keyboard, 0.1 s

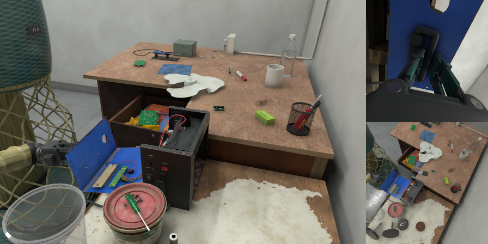R -333 571 760, 95 -21 -24, -20 -98 6, 23. Camera 639, 1 50 86, 100 -2 0

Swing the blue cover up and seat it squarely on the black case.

> x9
